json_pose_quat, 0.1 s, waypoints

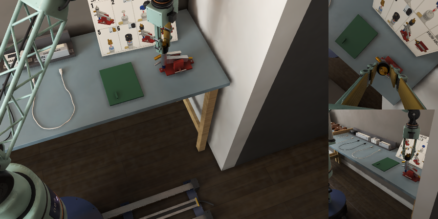R 767 501 176, 0 0 -100, 80 60 0, 45. Base. Camera 467 -473 1210, 16 52 -84, 95 -31 -1
{"arm": {"position": [0.767, 0.501, 0.176], "rotation": [0.000, 0.448, 0.894, -0.002], "gripper": 0.045}, "base": [0.000, 0.000, 0.000]}

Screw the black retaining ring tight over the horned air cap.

{"arm": {"rotation": [-0.001, 0.767, 0.642, -0.002], "gripper": 0.037}, "base": [0.000, 0.000, 0.001]}
